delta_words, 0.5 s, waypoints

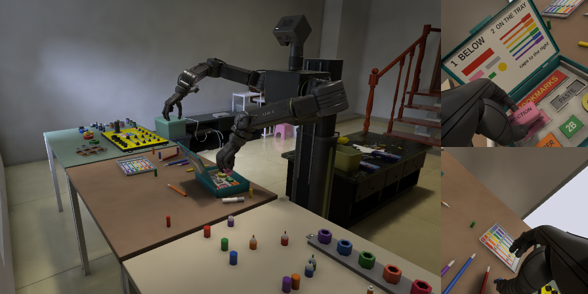R -221 301 1361, 0 100 0, -83 0 -57, 44, tips 13 11 104, 20 67 105, 5 68 105, -9 34 55, -18 33 50. L 24 430 1042, 13 97 21, 91 -20 37, 12, tips 13 -23 104, 13 -56 105, 5 -37 53, -8 -35 47, -18 -35 43. Base. Camera 517, 0 31 95, 100 0 0

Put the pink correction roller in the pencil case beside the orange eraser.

R right 1 open 1t499500500i500500500m500499500r500500500l500500500 L left 2 down 25 away 2 ccw 5 close 12t501489497i502511497m500500500r500500501l501501501 B500500500
